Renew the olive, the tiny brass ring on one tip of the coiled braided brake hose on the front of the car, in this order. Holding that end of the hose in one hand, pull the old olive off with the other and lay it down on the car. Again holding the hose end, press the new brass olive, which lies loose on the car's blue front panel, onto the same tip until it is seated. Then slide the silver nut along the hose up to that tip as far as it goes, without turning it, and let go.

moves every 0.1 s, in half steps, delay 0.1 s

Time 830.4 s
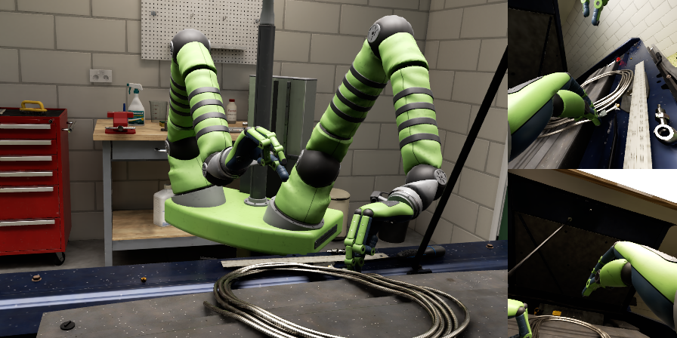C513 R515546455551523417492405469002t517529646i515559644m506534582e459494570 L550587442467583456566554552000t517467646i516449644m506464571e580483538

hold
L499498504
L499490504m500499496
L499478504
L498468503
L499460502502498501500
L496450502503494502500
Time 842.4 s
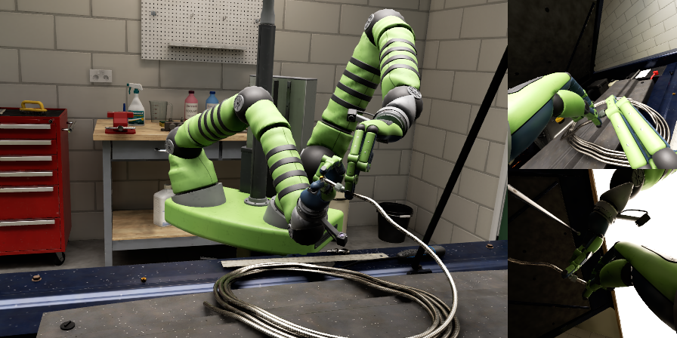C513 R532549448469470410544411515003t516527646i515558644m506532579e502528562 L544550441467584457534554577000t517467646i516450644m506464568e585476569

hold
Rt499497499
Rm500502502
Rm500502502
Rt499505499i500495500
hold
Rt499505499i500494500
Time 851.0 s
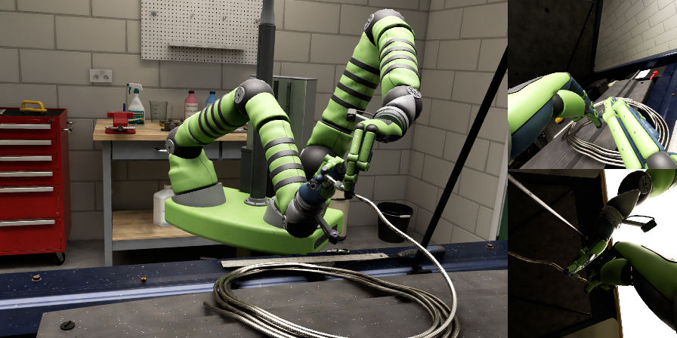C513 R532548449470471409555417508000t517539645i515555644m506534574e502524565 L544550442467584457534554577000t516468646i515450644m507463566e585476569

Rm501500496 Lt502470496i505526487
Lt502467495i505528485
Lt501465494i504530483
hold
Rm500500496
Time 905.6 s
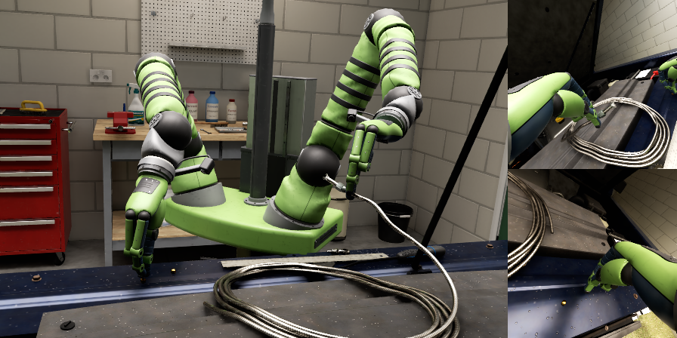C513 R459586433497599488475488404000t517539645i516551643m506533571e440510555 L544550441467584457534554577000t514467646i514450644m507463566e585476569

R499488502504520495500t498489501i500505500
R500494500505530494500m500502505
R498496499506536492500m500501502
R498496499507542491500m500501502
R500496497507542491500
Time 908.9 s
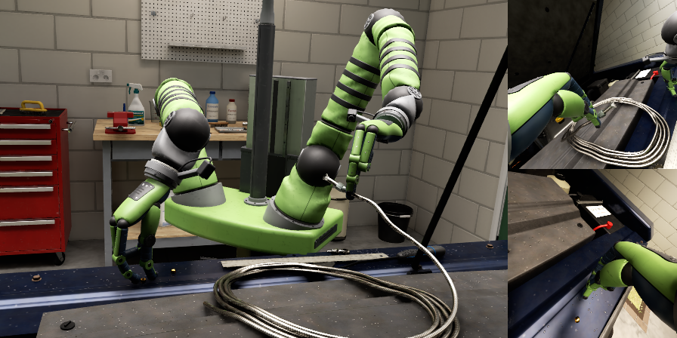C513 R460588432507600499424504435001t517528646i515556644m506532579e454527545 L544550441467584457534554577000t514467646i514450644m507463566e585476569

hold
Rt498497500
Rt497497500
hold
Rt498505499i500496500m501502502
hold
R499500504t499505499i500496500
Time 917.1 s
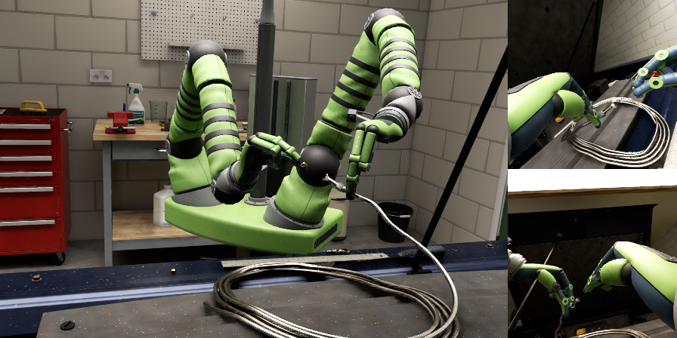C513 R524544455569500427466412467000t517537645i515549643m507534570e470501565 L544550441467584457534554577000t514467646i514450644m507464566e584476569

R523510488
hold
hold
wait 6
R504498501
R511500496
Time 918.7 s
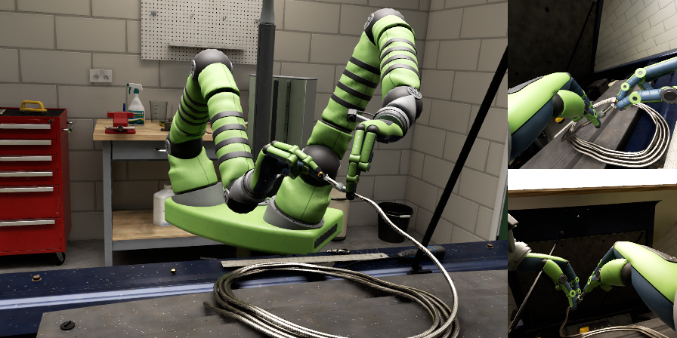C513 R530547452569500427466412468000t517537645i515550643m507534570e474507562 L544550441467584457534554577000t514467646i514450644m507464566e585476569

R500498503
hold
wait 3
Rt498508500i502490496
hold
hold
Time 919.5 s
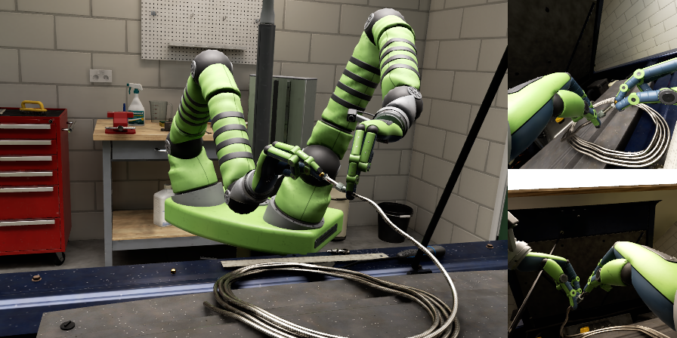C513 R531547451569500427466412468000t516537646i515550644m507534570e474507562 L544550441467584457534554577000t514467646i514450644m507464566e585476569

R502498501
R503500500
hold
R503500500
R502500501
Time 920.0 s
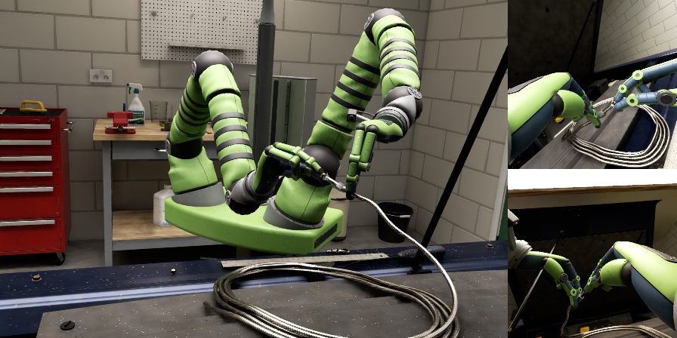C513 R531547451569500427466412468000t516537646i515550644m507534570e475507561 L544550441467584457534554577000t514467646i514450644m507464566e585476569

hold
R500498503
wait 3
R502498504
hold
hold
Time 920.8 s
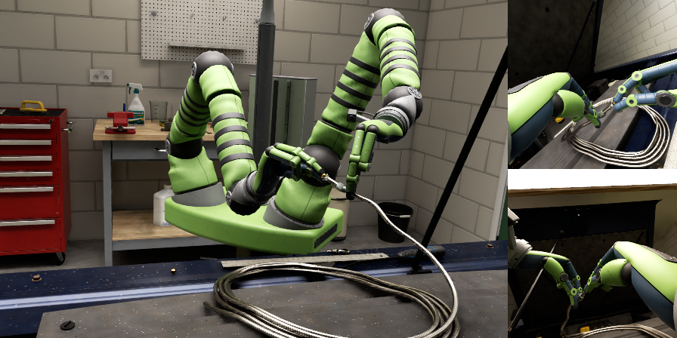C513 R531547451569500427466412468000t516537646i515550644m507534570e475508561 L544550441467584457534554577000t514467646i514450644m507464566e585476569

hold
Rt499505499i501492496m500501498
Rt500502500i500497499m500500499
Rt500499500i500501500m500500499
Ri500502500m500500499
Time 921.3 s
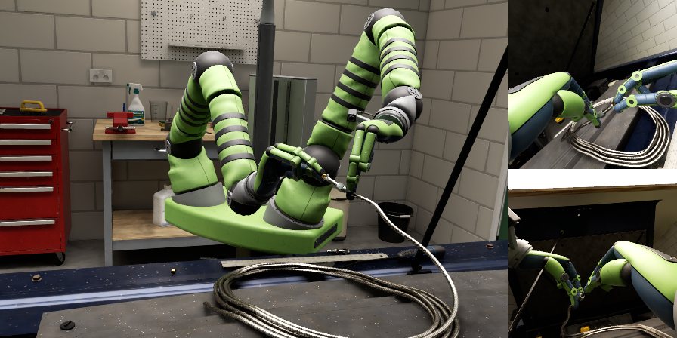C513 R532547451569500427466412468000t516537646i515550644m506534570e475508561 L544550441467584457534554577000t514467646i514450644m507464566e585476568

Rt499498501i500502500m500500499
Rt499497501i500502500
Rt499495501i500504500
Ri500504500
Ri500504500
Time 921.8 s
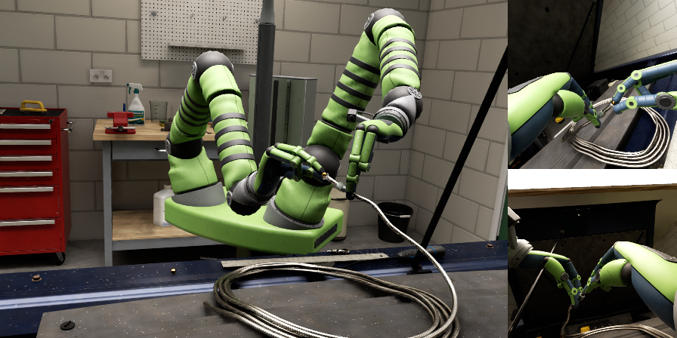C513 R532547451569500427466412468000t517536647i515553644m506533571e475508561 L544550441467584457534554577000t514467646i514450644m507464566e585476569

Rt499496500i500501500m501501500
R498498503t499495500i500498500m500501504
Rt499494499m500500506
Rm500499505
Rm500500504
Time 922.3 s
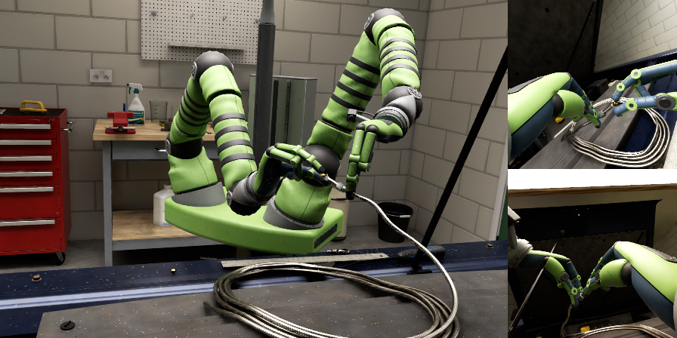C513 R532547451569500427466412468000t517531647i515555644m506532574e475508561 L544550441467584457534554577000t514467646i514450644m507464566e585476569

Rm500500504
hold
Rm500500504
Rm500501503
hold
Rm500501503
hold
R495496506
R488492511t498498500m501501502
R483486512497502498500
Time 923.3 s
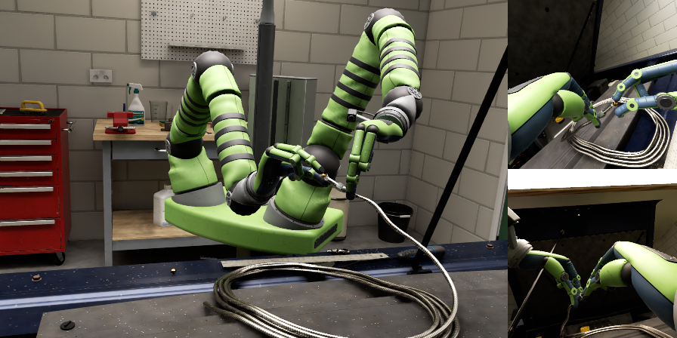C513 R531547451569500427466412468000t517530646i515555644m506531578e475508561 L544550441467584457534554577000t514467646i514450644m507464566e585476569

R481482508494504495500e500498503
R483482502492506494500
R485480496491506493500m500502502
R488482496491506493500
R491488498t499498499
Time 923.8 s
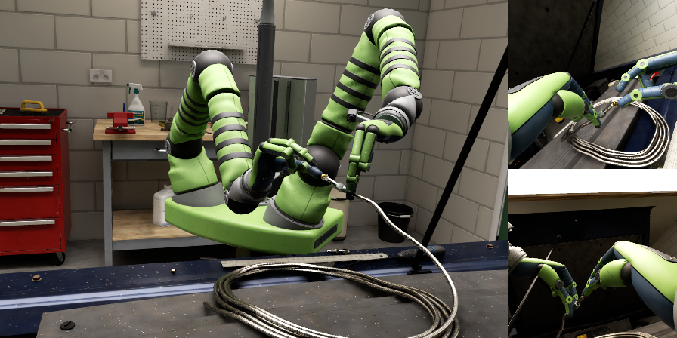C513 R528544451566495425462412472000t517529646i515555644m507532579e474507562 L544550441467584457534554577000t514467646i514450644m507464566e585476569

Rm500501503
hold
Rm499501503
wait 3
Rt498496500
Rm500501501
hold
hold
R502500501
R504502498
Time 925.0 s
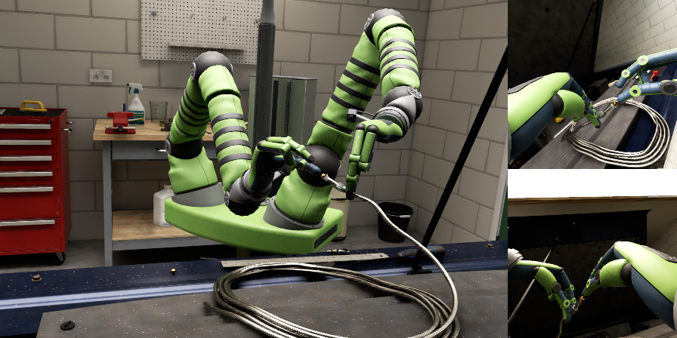C513 R527543451565492425460412475000t517529646i515555644m506532580e474508561 L544550441467584457534554577000t514467646i514450644m507464566e585476569

R507504498
R508504496
R510504498
R511504496
R510504498t498498500
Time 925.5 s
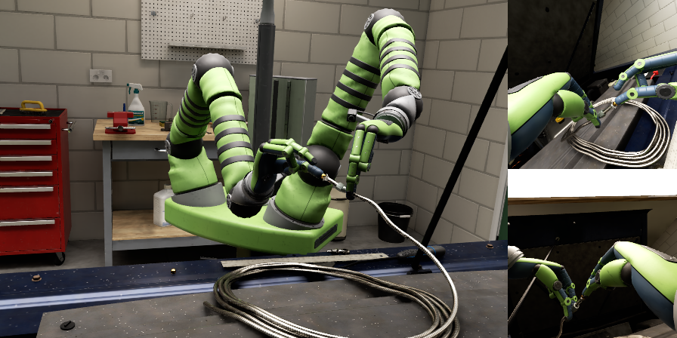C513 R529544450565492425460412475000t517530646i515555644m506532580e475509560 L544550441467584457534554577000t514467646i514450644m507464566e585476569

R510504498t498497500
Rt498496500
R507502501t498495500
Rt498494500
Rt498493500
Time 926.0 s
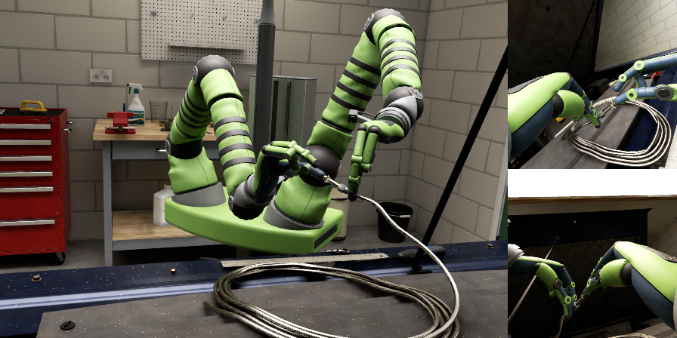C513 R529545449565492425460412475000t516531646i515555644m506533580e476510560 L545550441467584456534553578000t514467646i514450644m507464566e584476568

Rt498492500
Rt497492500
Rt497492500
Rt498492500
Rt498492500
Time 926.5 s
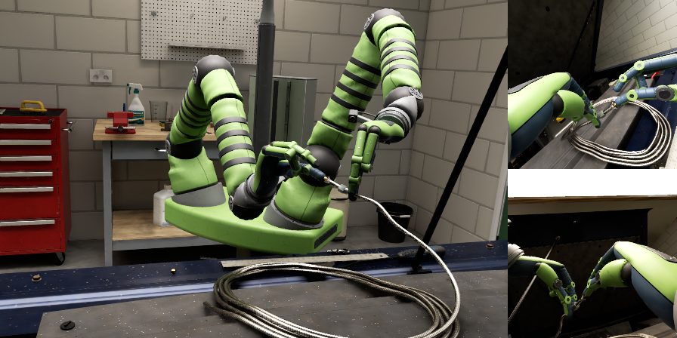C513 R530545449565492425460412475000t515530646i515555644m506532580e476510560 L545550441467584456534553578000t514467646i514450644m507464566e584476568

Rt498492500
Rt498492500
Rt498492500
Rt498492499m500501502
Rt498492499
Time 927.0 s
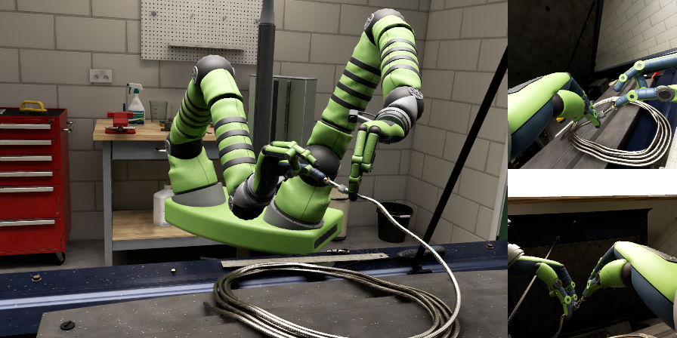C513 R529545449565492425460412475000t515528646i515555644m506532581e476510560 L545550441467584456534553578000t514467646i514450644m507464566e584476568

Rt498492499
hold
R506498499
hold
R504496501
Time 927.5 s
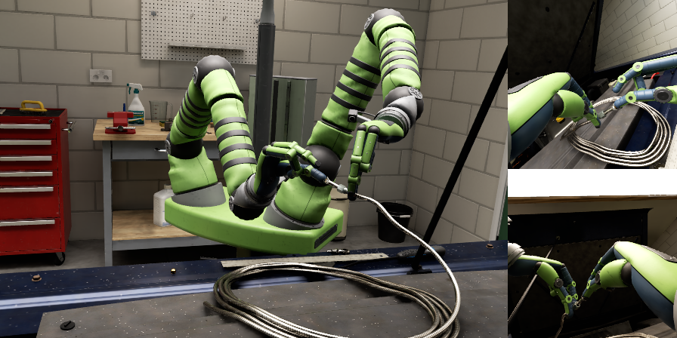C513 R530545449565492425460412475001t515527646i515555644m506532581e476510560 L545550441467584456534553578000t514467646i514450644m507464566e585476568

R506494499
hold
R507496501
R508498499
R508498499i500499500m500502502
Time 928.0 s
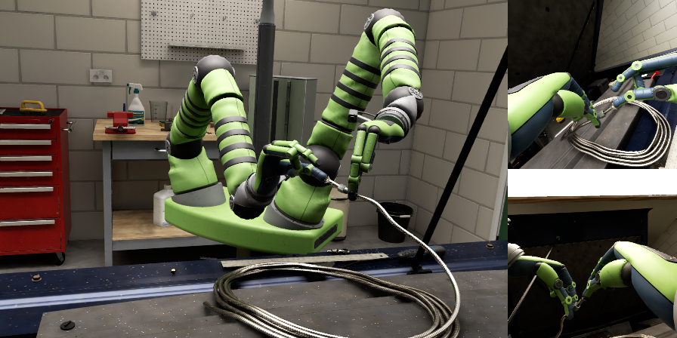C513 R530544449565492425460412475001t515527646i515555644m506532581e476510560 L545550441467584456534553578000t514467646i514450644m507464566e585476568

hold
hold
R507500501
hold
hold
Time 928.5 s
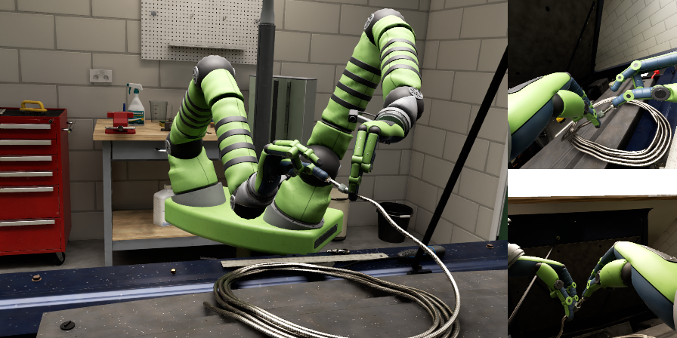C513 R530544449565492425460412475001t515528646i515555644m506532581e476510560 L545550441467584456534553578000t514467646i514450644m507464566e584476568

hold
hold
R508502499
R510502498
hold
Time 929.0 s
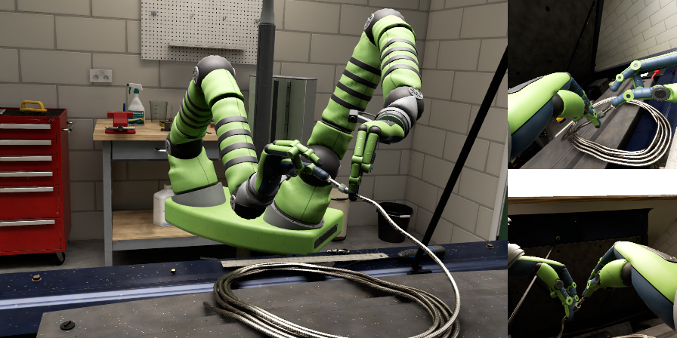C513 R531544449565492425460412475001t515528646i515555644m506532581e476510560 L545550441467584456533553578000t514467646i514450644m507464566e585476568

R510502498t498491499
hold
hold
Rt498490499
hold
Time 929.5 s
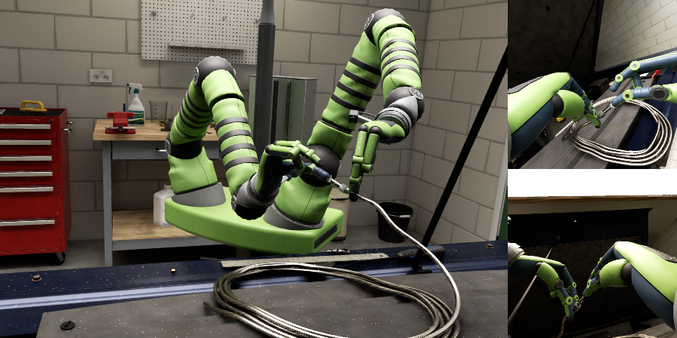C513 R531544448565492425460412475000t515529646i515555644m506533581e476511559 L545551441468584456533553578000t514467646i514450644m507464566e584476568

Rt498489499
R507502501
Ri501499500
hold
Rt498489499
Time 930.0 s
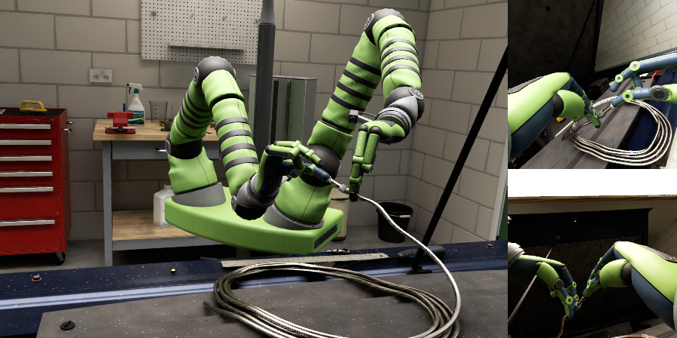C513 R531544448565492425460412475000t515529646i516555644m506533581e476511559 L545551441468584456533553578000t514467646i514450644m507464566e584476568

Rt499488499
R510502498i499500500
R511504499t498488499
hold
hold
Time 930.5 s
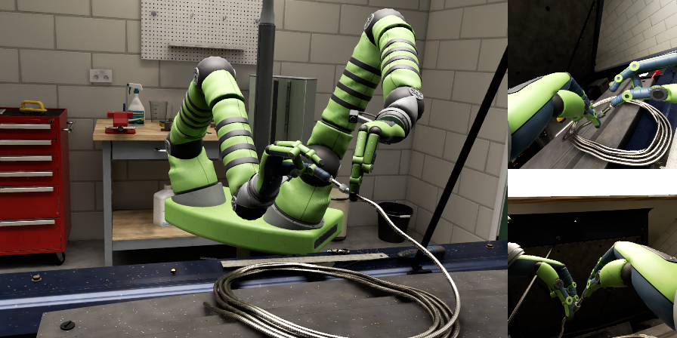C513 R531544448565492425460412475000t515528646i516555644m505533581e476511559 L545551441468584456533553578000t514467646i514450644m507464566e584476568

hold
hold
hold
hold
Rt498487499
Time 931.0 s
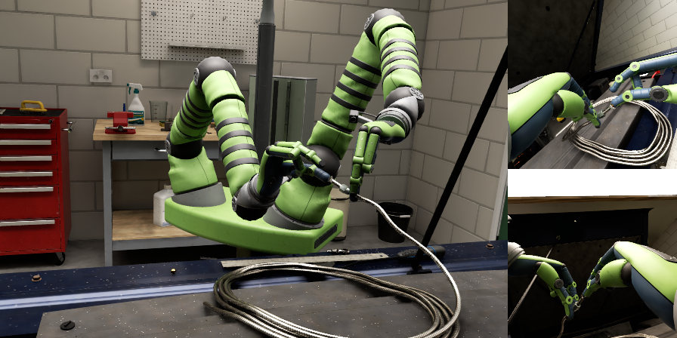C513 R531544448565492425460412475000t515528646i516555644m505533581e477511559 L545551441468584456533553578000t514467646i514450644m507464566e584476568

hold
hold
R507500501
R503498502
R499498504
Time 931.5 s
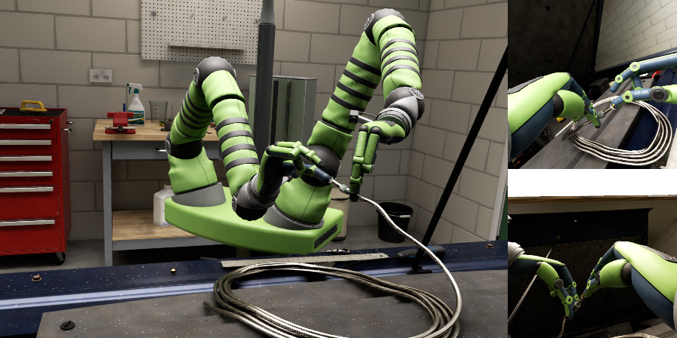C513 R531544448565492425460412475002t515527646i516555644m505533582e476511559 L546551441468584456533553578000t514467646i514450644m507464566e584476568

R497496507
R497496507t499489498
R495494509t499490498
R495496506t499491498m499501502
R495496506t499491498
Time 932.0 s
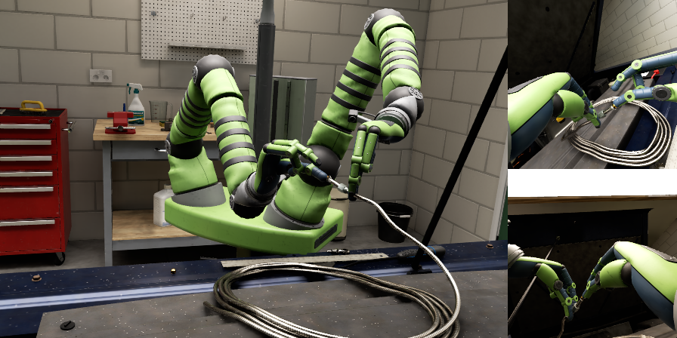C513 R530544449565492425460412475003t515526646i516555644m506533582e476510560 L545550441467584456534553578000t514467646i514450644m507464566e584476568

R496496505t499492498
hold
Rm500501501
Rt499493499
Rt498493499
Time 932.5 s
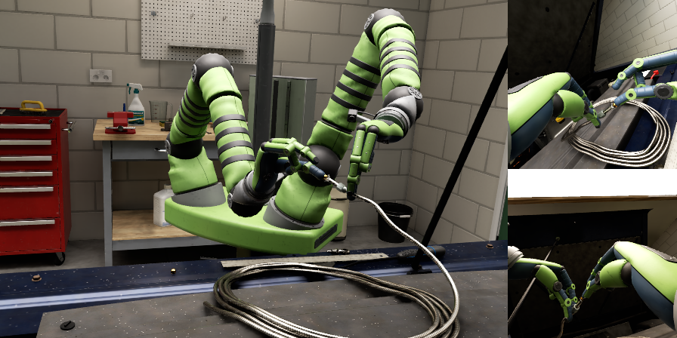C513 R529543449565492425460412475003t515526646i516555644m505533583e475509560 L544550441467584457534553577000t514467646i514450644m507464566e585476569

Rt498494499
hold
Rt499495499i501500499m499501501
Rt499496499
hold
Rt499497499
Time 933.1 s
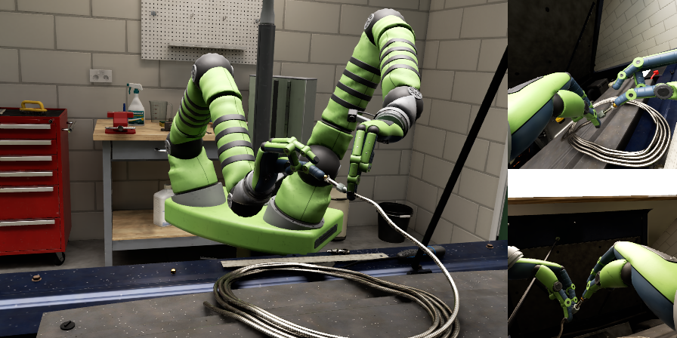C513 R529543449565492425460412475004t514526646i517555643m504533583e475509560 L544550441467584457534554577000t514467646i514450644m507464566e585476569

R499498504t499497500i500500501
R494496508i501500501
R490494510502498501500t499497500i500499500
R491492508506494505500
R493490505514490511500t500499500
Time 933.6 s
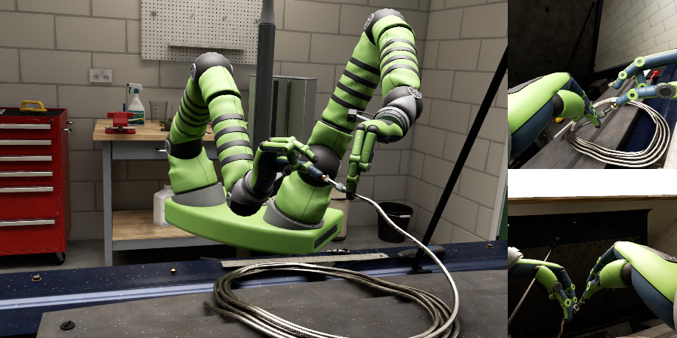C513 R528543450566493425460412474005t514524646i518555644m504533583e474508560 L544550441467584457534554577000t514467646i514450644m507464566e585476569

R497488500519486518500t501502500
R500488497525482523500t501503500e479458532
R499488494527480527500e477458532
R499488494529478528500t500502500m499501500e475460531
R499488494530480527500
